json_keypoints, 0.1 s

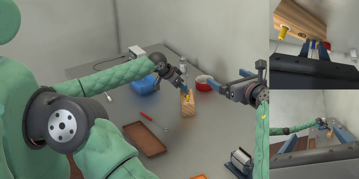R 538 -511 419, 66 74 -7, 74 -67 -4, 110. L 997 -221 81, 43 -42 -80, 70 72 0, 26. Camera -671 -771 1090, 79 37 -49, 39 -92 -8
{"right": {"points": [458.0, -600.2, 427.9, 489.4, -467.5, 422.2, 586.0, -554.3, 416.7]}, "left": {"points": [946.0, -170.7, 177.5, 1013.3, -203.9, 81.0, 980.9, -237.3, 81.1]}}

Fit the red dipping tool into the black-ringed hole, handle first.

{"right": {"points": [457.6, -600.1, 427.9, 489.1, -467.4, 422.2, 585.7, -554.2, 416.8]}, "left": {"points": [937.1, -163.3, 181.4, 1004.5, -196.5, 85.0, 972.1, -229.9, 85.0]}}
